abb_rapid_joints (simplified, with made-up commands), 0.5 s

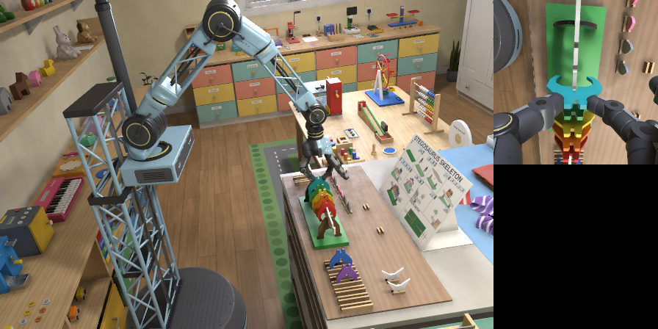R joints 6 40 10 109 -11 31 4, 697 31 210, 3 2 -100, 99 14 3, 24, tips 0 -25 175, 30 95 176, 0 22 178, -30 102 174. Torso joints 619. Camera 612 -1371 1071, -12 87 -48, 99 7 -12
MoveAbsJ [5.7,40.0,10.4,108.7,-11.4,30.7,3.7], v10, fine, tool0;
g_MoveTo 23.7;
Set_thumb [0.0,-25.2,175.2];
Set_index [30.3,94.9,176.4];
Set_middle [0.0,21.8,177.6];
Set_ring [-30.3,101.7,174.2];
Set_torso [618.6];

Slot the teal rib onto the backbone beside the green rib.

MoveAbsJ [5.4,41.1,10.0,108.6,-11.6,29.7,3.9], v30, fine, tool0;
g_MoveTo 9.0;
Set_thumb [0.0,-11.6,170.4];
Set_index [30.3,95.4,176.4];
Set_middle [0.0,1.0,169.7];
Set_ring [-30.3,107.7,169.8];
